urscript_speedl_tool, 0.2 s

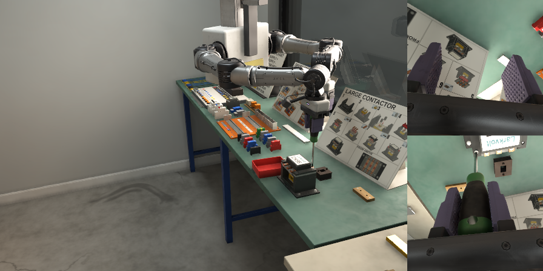R 346 500 1157, 0 100 0, -27 0 96, 31. L 424 503 1367, -3 100 -4, -71 0 71, 75. Base. Camera 763, -3 40 92, 100 7 0

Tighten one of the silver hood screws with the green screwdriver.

speedl(in_tool([-0.004, -0.012, 0.001, 0.00, 0.00, -2.26]), a=5) # right
rq_move(255) # right
speedl(in_tool([0.000, 0.000, 0.000, 0.00, 0.00, 0.00]), a=5) # left
rq_move(50) # left
set_base([0.000, 0.000, 0.00])
